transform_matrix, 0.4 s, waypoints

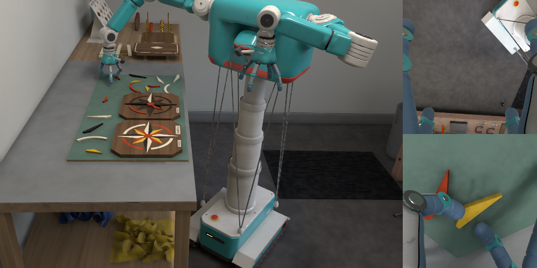R 250 -686 24, -1 -1 -100, 74 -67 0, 19, tips 0 -16 111, 96 0 109, 0 16 111, -96 0 108. L 404 207 293, 0 0 -100, 0 -100 0, 126, tips 0 73 123, 73 0 123, 0 -73 123, -73 0 123. Base. Camera 1548 732 793, -73 -47 -50, -57 82 5
right matrix: 0.673 0.740 -0.011 0.250 0.740 -0.673 -0.010 -0.686 -0.015 -0.001 -1.000 0.024; gripper: 0.019; thumb: 0.000 -0.016 0.111; index: 0.096 0.000 0.109; middle: 0.000 0.016 0.111; ring: -0.096 0.000 0.108
left matrix: 1.000 0.000 -0.001 0.404 0.000 -1.000 0.000 0.207 -0.001 0.000 -1.000 0.293; gripper: 0.126; thumb: 0.000 0.073 0.123; index: 0.073 0.000 0.123; middle: 0.000 -0.073 0.123; ring: -0.073 0.000 0.123
base: 0.000 0.000 0.000

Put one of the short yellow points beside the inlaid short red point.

right matrix: 0.672 0.740 -0.012 0.250 0.740 -0.672 -0.010 -0.687 -0.016 -0.002 -1.000 0.012; middle: 0.000 0.017 0.112; ring: -0.095 0.000 0.109
base: 0.000 0.000 0.001
